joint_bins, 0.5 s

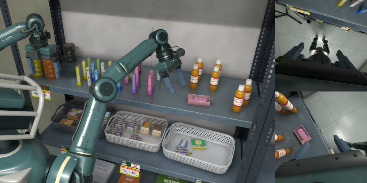R joints 138 0 126 36 6 102 66, 473 -476 1450, -15 -47 -87, -96 29 1, 82. L joints 159 9 -119 65 -24 111 -130, 352 56 1485, 0 0 -100, 0 -100 0, 110. Torso joints 508. Camera -437 -603 1965, 82 27 -51, 31 -95 0

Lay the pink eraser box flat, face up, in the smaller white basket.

114 127 121 128 138 78 81 190 128 128 128 128 128 128 128 255 128
